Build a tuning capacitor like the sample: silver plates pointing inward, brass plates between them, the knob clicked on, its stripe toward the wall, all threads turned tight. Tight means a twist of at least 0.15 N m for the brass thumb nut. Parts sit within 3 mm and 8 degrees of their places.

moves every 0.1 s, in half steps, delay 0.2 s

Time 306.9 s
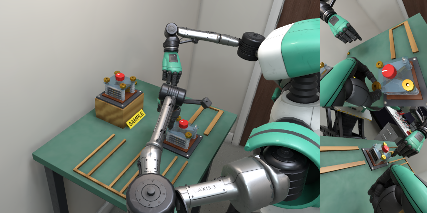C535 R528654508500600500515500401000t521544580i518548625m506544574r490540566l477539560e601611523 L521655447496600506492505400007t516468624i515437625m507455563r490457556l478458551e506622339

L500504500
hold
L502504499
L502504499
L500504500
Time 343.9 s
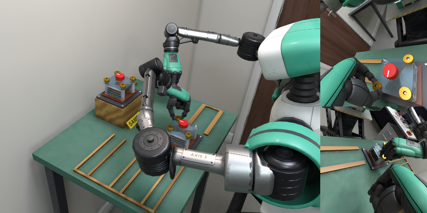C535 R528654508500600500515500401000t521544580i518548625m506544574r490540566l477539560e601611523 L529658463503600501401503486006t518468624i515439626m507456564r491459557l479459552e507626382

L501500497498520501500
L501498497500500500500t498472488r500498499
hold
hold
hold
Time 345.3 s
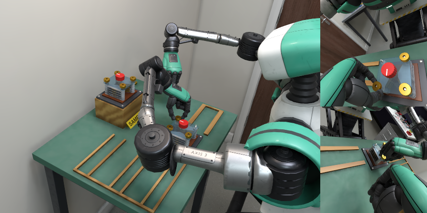C535 R528654508500600500515500401000t521544580i518548625m506544574r490540566l477539560e601611523 L529658462503600500400503493010t519471624i515436626m507455563r490457556l478458551e508626384

Lt497504500i500495499m500501504r500504505l500502505
Lm499500506r500501505l500501504
Lt498500500m499500506r500501503l500501503
Li500501500m499500506r500500502l501500502
Lm500500505r500500502
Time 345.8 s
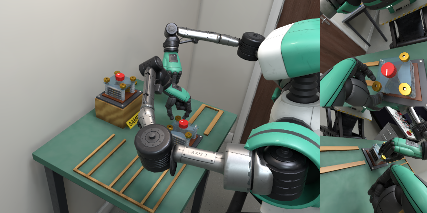C535 R528654508500600500515500401000t521544580i518548625m506544574r490540566l477539560e601611523 L529658462503600500400503493017t516476624i515430625m506456569r490459561l478460555e508626384

Lm500500502r500500502l501500502
Lt499500500m500500502r500500502
Lm500500501r500500502l500500502
L500498500500484500500r500500502
L500498500500464500500r500500502
L501500497500452500500l500501501
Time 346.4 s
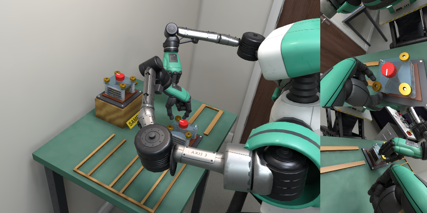C535 R528654508500600500515500401000t521544580i518548625m506544574r490540566l477539560e601611523 L529658463503600500401503489017t515475624i515431625m506457574r490459565l479460559e508627383

L500500496500448500500e486502445
L499500498500448500500
L499498498502448499500
L499498498502448499500
L499498498500448500500
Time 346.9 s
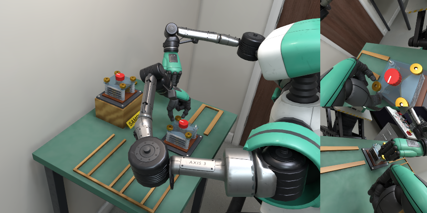C535 R528654508500600500515500401000t521544580i518548625m506544574r490540566l477539560e601611523 L529658462503600502416503446017t515475624i515431625m506457574r490460566l478461560e505628370

L502500499500464500500
L502500499500484500500
hold
hold
hold
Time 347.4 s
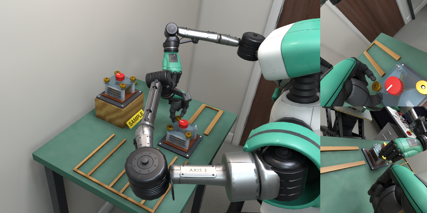C535 R528654508500600500515500401000t521544580i518548625m506544574r490540566l477539560e601611523 L529658462502600502433503426017t515475624i515431625m506457574r490460566l478461560e504627364

hold
L500498500t500499500i500502500
Lt500496500i500504500
hold
Li500504500
Lt500497500i500504500
Li500504500
Lt500497500i500499500
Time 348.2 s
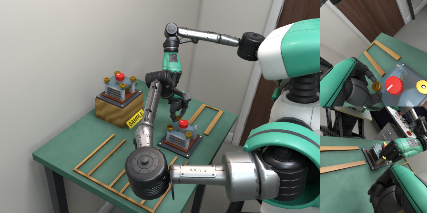C535 R528654508500600500515500401000t521544580i518548625m506544574r490540566l477539560e601611523 L529658462502600502433503426010t515471624i515435625m506457574r490460566l478461560e504627364

Lt500496499i500505498
Lt501485495i502517494m500500497r500500498l501499498
Lt503474490i505527489r500500497
L502498499500504500500t503472488i506529487m500500497l501499497
L502498499500524500500m500500497r500500497e502496516
L502498499500546500500m500500497r500500497l500500498
L502498499500558500500t501473489m500500497r500500497l500500498
L503500497499558498500i506529487m500500497r500500497l500500498
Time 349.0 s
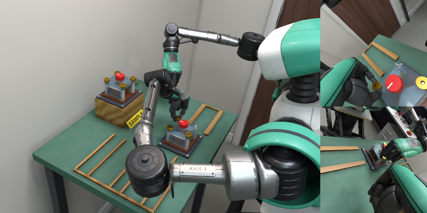C535 R527654508500600500515500401000t521544580i518548625m506544574r490540566l477539560e601610523 L528658462502600502422503438006t518468623i515437625m506456570r490460562l479460556e504627367

L503498497500478500500
Lt501474489m500500497r500499497l500499498
R502494493
R501496497 Lm500500497l500499498
Lt505475489m500499498r499499498l500499498
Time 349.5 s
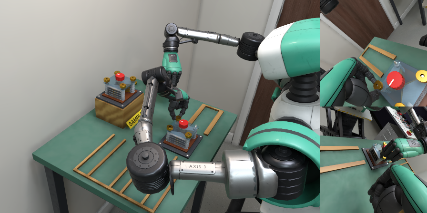C535 R527654508500600500515500401000t521544580i518548625m506544574r490540566l477539560e601610523 L528658463502600503421504438004t513466623i515439625m507456565r490459558l479459553e505628368

L502498499500500500500
hold
hold
hold
L502498499
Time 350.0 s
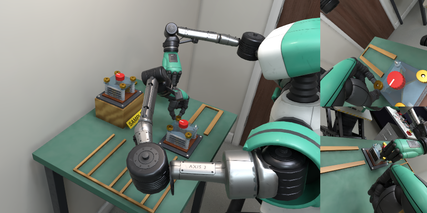C535 R527654508500600500515500401000t521544580i518548625m506544574r490540566l477539560e601610523 L528658463502600503421504438004t514466623i516440624m507455563r490458556l478458551e505628368

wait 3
L502498499
hold
Lt505475489i505526488m500500499r500499500
hold
Lt505479492i504521491
Lt501492498i501508498
Lt499500500i499500500m500500501r500501500
Lt499501500i499499500
Lt500501500i500498500
L500500500t500501499i500498499
Lt501505500i500496500m500500501r500500501l500500501
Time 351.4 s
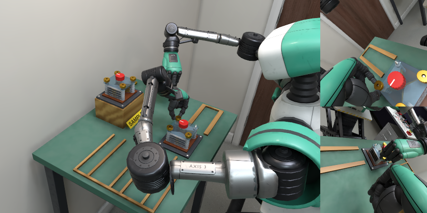C535 R528654508500600500515500401000t521544580i518548625m506544574r490540566l477539560e601610523 L528658463502600503421504438007t513469623i515438625m507455563r490458556l478458551e505628368

Lt501506500i500494500m500500502r500500503l500501504
Lt501505501i500496501m500501507r500501504l500501503
Li500497501m500502508r500501507l501502505
Lm500501507l500500503
Lm500500504r500500504l500500503
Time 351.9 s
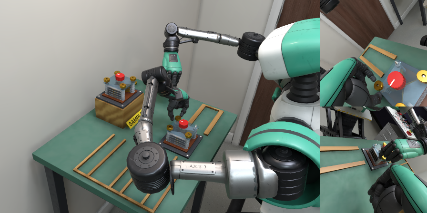C535 R528654508500600500515500401000t521544580i518548625m506544574r490540566l477539560e601610523 L528658463502600503421504438016t514475624i515431625m507457570r490459561l478460555e505628369

Lr500500502l500500502
Lr500500502
Lm499500501
Ll501500501
Rt500501506i499507502
Rt498494526i497525504 Ll501501501
Rt496471542i497544502l501500500
Rt495447535i499549497
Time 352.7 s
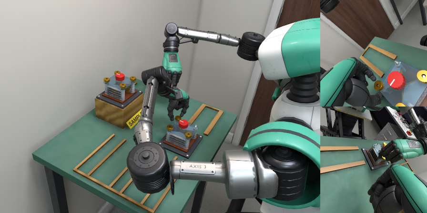C535 R528654508500600500515500401000t521544584i517552626m506544574r490540566l477539560e601610523 L528658463502600503421504438016t514475624i516431626m506457574r490460566l479460559e505628369

Ri500537495
Rt498469501
hold
hold
hold
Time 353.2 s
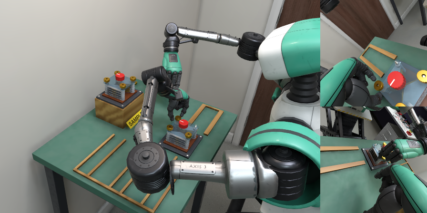C535 R528654508500600500515500401070t515489623i515603625m506544574r490540566l478538560e601610523 L528658463502600503421503438016t514475624i516431626m506457574r490460566l479461560e505628369

hold
R493496509501504502500t500504501i500495501 L502488495
R482494520500510504500t500510501i500489501 L502474493
R464492535498522507500t500513501i500489500 L494452496498500501500
R450496549500532511500t500513500i500493499 L482436498
R439500559501542515500t500511500i500493499 L461428500498500501500
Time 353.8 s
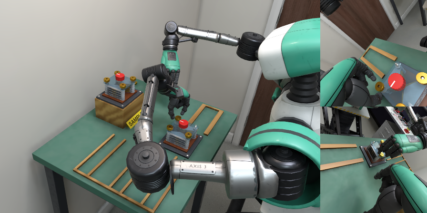C535 R523653512497600500507500400055t515498625i515592626m506544574r490540566l478538560e599610523 L528653462502600502422503438016t514475624i516431626m506457574r490460566l479461560e504626369

R436504563502546516500t500512500i500489500e489500493 L442434500496500501500
R436508563503550518500t500513500i500488500e492500496 L428446501
R438512562504550518500t500511500i500488500e497504497 L421460500499500503500
R437516560506550517500t500510500i500495500e492508496 L427478500499500503500
R436522558508550516500t500502500i500495500e490510495 L440494499
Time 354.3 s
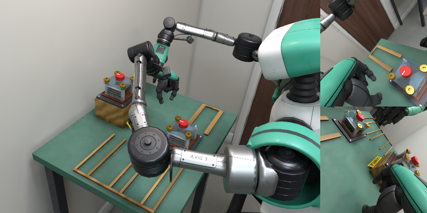C535 R507654528484599506466500406030t515516624i515577625m506544574r490540566l478538560e595611521 L512637462501600501421501438016t514475624i516431626m506457574r490460566l479461560e504618373

R434524559510550515500t500502500i500496500e484510491 L457500499499500503500
R438528557509548514500t500499500i500499500e478510487 L474504499
R446528550509540512500t500505499i500495499r500500499l501501499 L489504500
R453530541508530510500t500502500i500498500r500500501
R466522528507520506500t500504499i500496499r500500499
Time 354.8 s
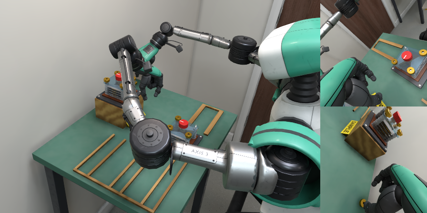C535 R491661544479596521431500428023t515520624i515573625m506543574r490540566l478539560e589614517 L502637462500600500421500438016t514475624i516431626m506457574r490460566l479461560e505616376

R478516517506512504500t501509498i501491498m500500498r500500498l500500498
R490506508503506503500t500502500i500498500m501500500r500500499l500499500
Rt499498501i499503501m500500501r500500501l500500501
hold
hold
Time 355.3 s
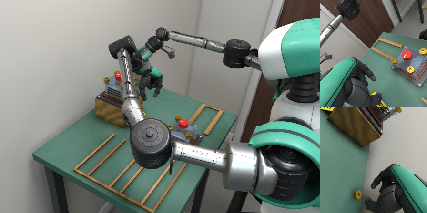C535 R485664548478594526424500435016t516525624i516568625m506543573r490540565l479539559e585616514 L502637462500600500421500438016t514475624i516431626m506457574r490460566l479461560e505616375

R501508502
R501516502t500499500
R503528501
R503534501
R503534501
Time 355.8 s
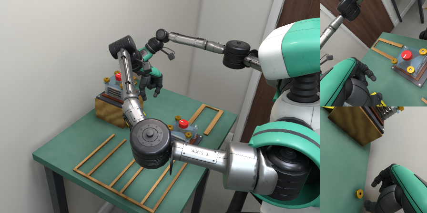C535 R486668549478594526424500435020t515523624i515571625m506543574r490540566l479539560e585617514 L502637462500600500421500438016t514475624i516431626m506457574r490460566l479461560e505616375

R500528500
R502522499
R500514500
R500506500
hold
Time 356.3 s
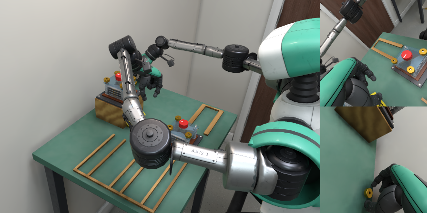C535 R486675549478594526424500435020t515522624i515571625m506543574r490540566l479539560e584621514 L502637462500600500421500438016t514475624i516431626m506457574r490460566l479461560e505616375

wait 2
R502500499
R502504499
R500506500
R500506500
R499506498
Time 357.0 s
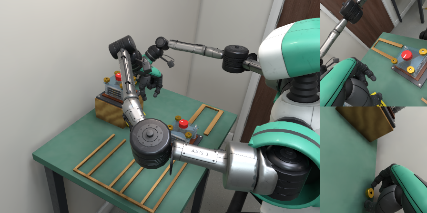C535 R486676549478594526424500435020t515522624i515571625m506543574r490540566l479539560e584621514 L502637462500600500421500438016t514475624i516431626m506457574r490460566l479461560e505616375

R500500500
hold
Rt501500500
hold
hold
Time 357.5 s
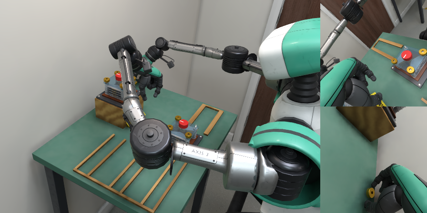C535 R486676549478594527424500435020t515522624i515571625m506543574r490540566l479539560e584621513 L502637462500600500421500438016t514475624i516431626m506457574r490460566l479461560e505616375

hold
R501498497
R503496497t501503500i500497500
R504496499t500505500i500495500
Rt500505500i500495500
Rt500504500i500495500
Rt500504500i500495500
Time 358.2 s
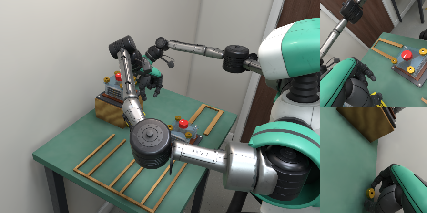C535 R486675548478594527424500435015t515525624i515568626m506543574r490540566l479539560e585621514 L502637462500600500421500438016t514475624i516431626m506457574r490460566l479461560e505616375

Rt500504500i500495500
Rt500504500i500494500
Rt500500499i500498500
Rt500506498i501492497m500500499r500500499l500500499
Rt501513496i502487495m500500497r500500497l500500497
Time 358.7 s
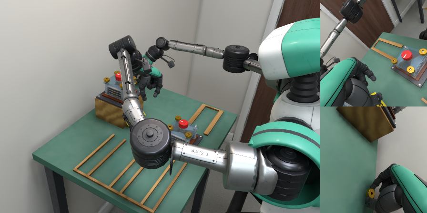C535 R486675548478594526424500435009t515529625i515563626m506543574r490540566l479539560e585621514 L502637462500600500421500438016t514475624i516431626m506457574r490460566l479461560e505616375

R500498500t502518495i503484494l501500497
R500490500m500500497r500500497
R502482499m500500497r500500497l501501498
R502472499m500500497l501500498
R500468500m500500497r500500497l500500498
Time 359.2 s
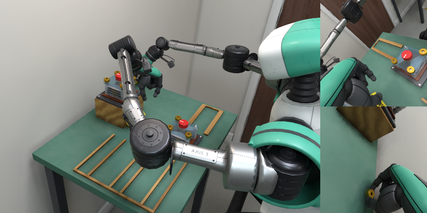C535 R486674549478594526424500435007t515530624i516561625m506544571r490540563l479539557e586620515 L502637462500600500421500438016t514475624i516431626m506457574r490460566l479461560e505616375

R499470498m500500497r500500497l500500498
R499478498
Rm500500497r500501497l500501498
hold
Rm500500497l500501498
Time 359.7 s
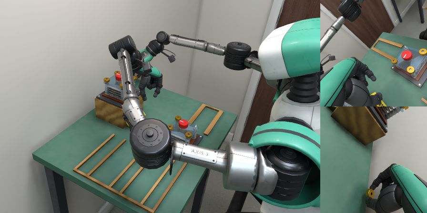C535 R486668548478594526424500435007t515530624i516561625m506544567r490540559l479540553e586618515 L502637462500600500421500438016t514475624i516431626m506457574r490460566l479461560e505616375

R502498499
Rm500501498r499501499l500501499
hold
hold
Rr500502499
R504496494500498500500
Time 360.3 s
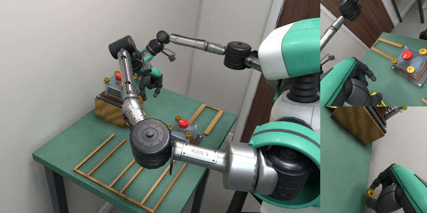C535 R486668548478594526424500435008t515530624i516561625m506545563r490542556l478542551e586618515 L502637462500600500421500438016t514475624i516431626m506457574r490460566l479461560e505616375

R511490485500496500500
R522480468500492500500
R537470445501484502500
R548466429501478502500e576482538
R554466418498476501500e571482531
R558470414498474501500e567486524
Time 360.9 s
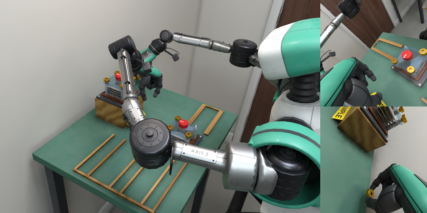C535 R492663540475594525430500429008t515530624i516561625m506545563r490543556l478542551e599615523 L502637462500600500421500438016t514475624i516431626m506457574r490460566l479461560e505616376

R558472414500470500500t503518495
R558476414500470500500
R557478412498470501500
R559480412498468501500
R559482412498466501500e536494506
